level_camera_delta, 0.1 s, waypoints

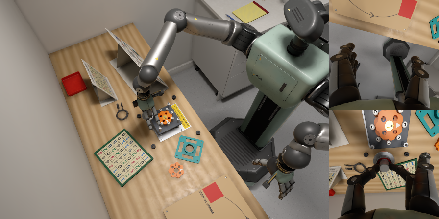R -128 1049 614, 0 100 -1, 48 0 -88, 18, tips 0 -18 144, 23 86 142, 0 17 146, -23 88 141. L 367 946 256, 0 100 0, -60 0 80, 126, tips 0 76 145, 23 -74 147, 0 -74 147, -23 -74 147. Base. Camera 1222, -3 86 51, 100 4 0

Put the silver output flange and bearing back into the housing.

R578512523500500499485t500513494i500503498m500479491r500501500 L500500500500500500500 B500500500
